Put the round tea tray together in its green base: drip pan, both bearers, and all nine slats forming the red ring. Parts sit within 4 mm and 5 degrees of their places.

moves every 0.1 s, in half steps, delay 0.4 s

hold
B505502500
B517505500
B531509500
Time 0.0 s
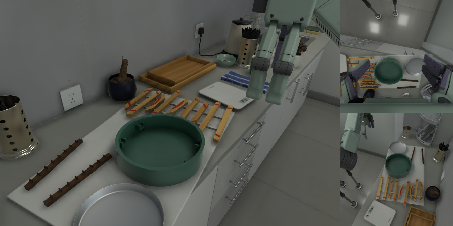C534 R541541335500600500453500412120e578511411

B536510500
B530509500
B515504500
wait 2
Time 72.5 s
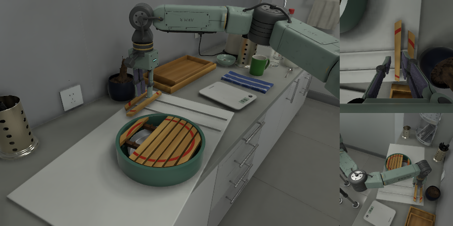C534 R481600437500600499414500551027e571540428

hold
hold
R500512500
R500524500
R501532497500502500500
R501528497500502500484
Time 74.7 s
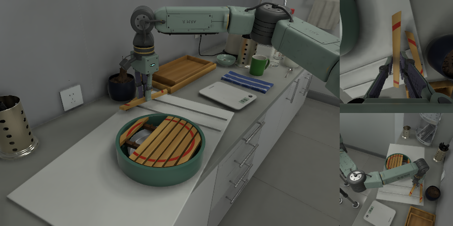C534 R482600431500600501440499580017e573539428

R505484439499594498500
R505490439500594500500
R507494439500594500500
R507494439500594500500
R505496439498594501500
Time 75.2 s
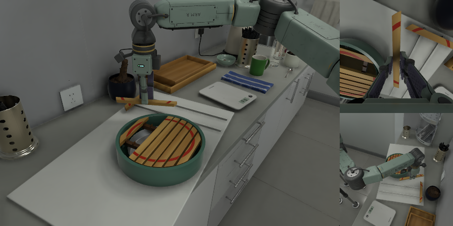C534 R484594415500600500519500598017e573532427

R504496442498592501500e491482491
R506496441499592498500e488500496
R505496439500592500500e485498494
R506496441500590500500e485496492
R506496448500582500500e485504494
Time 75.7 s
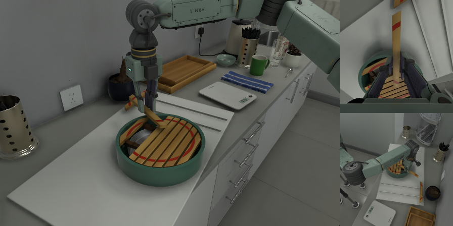C534 R485592399500600500587500550017e572524424

R504498463499560498500e488504496
R503500476499538498500e492498496
R501504489498520501500
R501510496
R500510500500500500500
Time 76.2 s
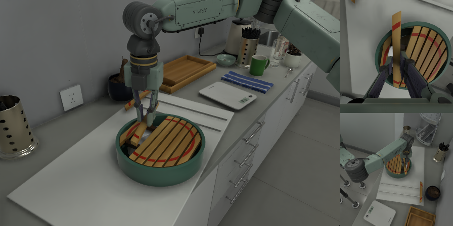C534 R487591385500600500597500478017e568524423

hold
hold
hold
R500510500
R500520500
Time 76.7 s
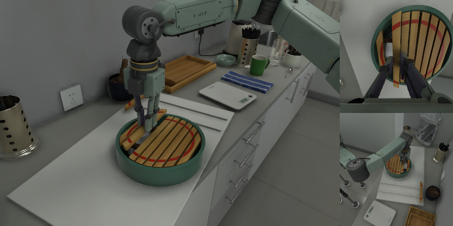C534 R487593380500600500589500454017e567524422

R500524500
R500520500502500499510
R500510500500500500505
hold
R500500500500500500500
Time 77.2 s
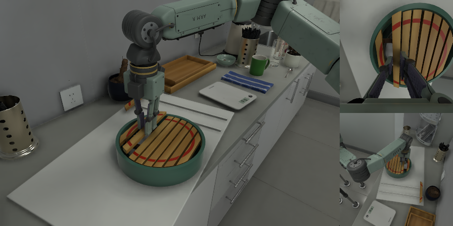C534 R487595380500600500589500454017e567525422

R500500500
hold
hold
R498490507
R495480516
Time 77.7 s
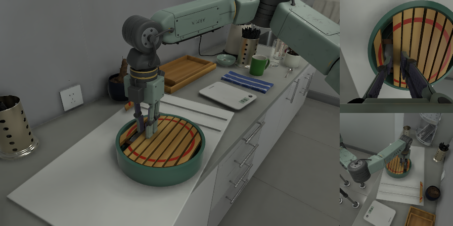C534 R487597380500600500589500454022e566526423

R489478542
R481484570500500500503
R476496592
R472504606
R471510609
R469512609
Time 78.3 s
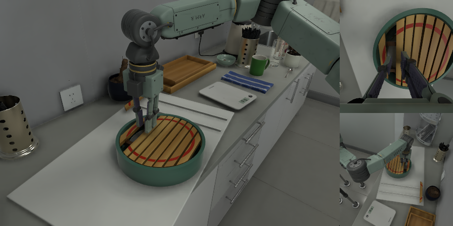C534 R486594384500600500589500454022e567525423

R470516611
R470518611
R472520606
R472518598
R479514575
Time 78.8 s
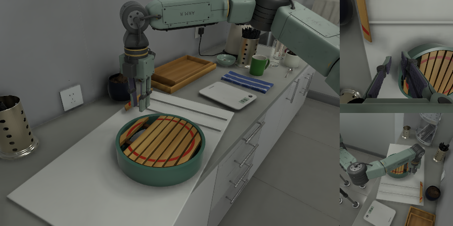C534 R480594408500600500589499454025e568530424

R486510547
R492510522
R498514507
hold
R500504500
